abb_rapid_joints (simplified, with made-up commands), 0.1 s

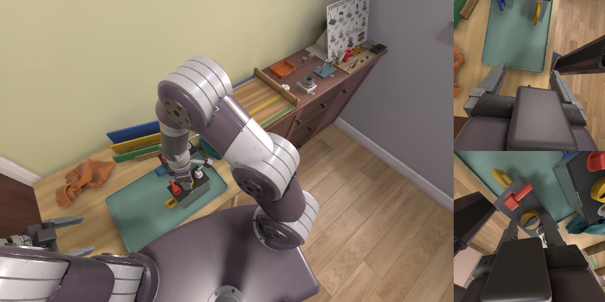R joints -35 31 12 119 0 17 -44, 334 7 1075, 1 1 -100, 98 -17 1, 54. L joints 62 15 35 109 -149 -55 17, 247 338 1129, 17 -59 -79, -96 -27 -1, 94. Torso joints 893. Base. Camera 5 -23 1754, 49 -19 -85, -36 -93 0
T_ROB_R: MoveAbsJ [-35.5,31.0,11.9,119.0,0.0,17.2,-44.5], v10, fine, tool0;
T_ROB_R: g_MoveTo 54.0;
T_ROB_L: MoveAbsJ [62.0,15.0,34.8,108.7,-148.8,-55.0,17.5], v10, fine, tool0;
T_ROB_L: g_MoveTo 94.0;
Set_torso [892.5];
Set_base [0.0,0.0,0.0];

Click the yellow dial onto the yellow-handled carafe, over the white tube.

T_ROB_R: MoveAbsJ [-35.4,32.8,12.9,118.3,0.0,15.1,-44.5], v100, fine, tool0;
T_ROB_L: MoveAbsJ [62.0,15.0,34.8,108.7,-148.8,-55.0,17.4], v10, fine, tool0;
Set_base [0.2,0.1,0.0];
